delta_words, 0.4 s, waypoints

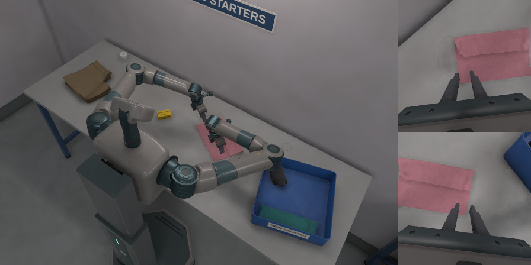R 153 1467 1061, 21 97 10, 40 0 -92, 32. L 57 1467 1294, 22 97 10, 40 1 -92, 32. Base. Camera 1565, 2 78 63, 100 -2 0

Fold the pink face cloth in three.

R left 10 down 1 near 5 tipright 1 L left 10 near 6 tipright 1 B500499500
